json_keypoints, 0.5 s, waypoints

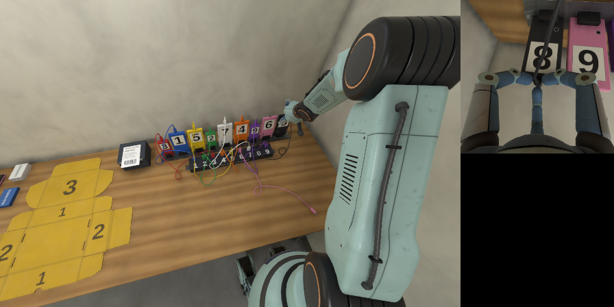R 588 -222 937, 65 -16 -75, 44 88 20, 18, tips 0 -17 132, 14 9 132, -15 8 131. Base. Camera 42 193 1509, 56 -14 -81, -24 -97 0
{"arm": {"points": [510.6, -203.0, 1026.7, 580.0, -238.4, 933.4, 596.7, -205.0, 940.9], "thumb": [0.0, -17.3, 132.0], "index": [14.3, 9.0, 132.1], "middle": [-14.8, 8.4, 131.2]}, "base": [0.0, 0.0, 0.000]}

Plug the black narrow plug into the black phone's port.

{"arm": {"points": [501.9, -220.2, 1013.7, 587.1, -230.0, 929.1, 594.3, -212.0, 936.9], "thumb": [0.0, -13.3, 131.0], "index": [10.5, 5.8, 130.0], "middle": [-11.5, 6.8, 130.2]}, "base": [-0.1, -0.1, 0.000]}
